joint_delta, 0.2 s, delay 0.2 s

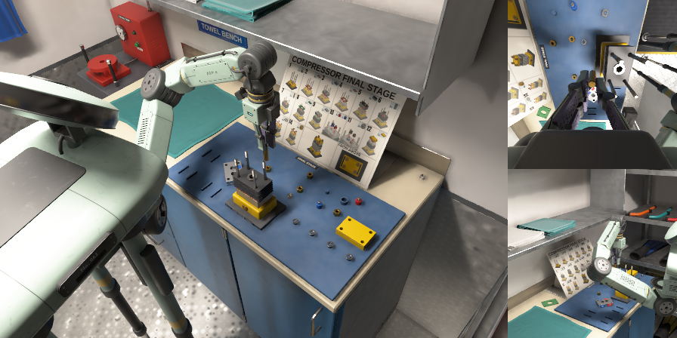R joints -26 116 55 105 -127 -112 10, 522 -218 224, 1 0 -100, -97 25 -1, 12. Torso joints 617. Base. Camera -163 -631 912, 59 40 -70, 48 -87 -9

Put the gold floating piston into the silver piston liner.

R476523439562425509425494 B500500500
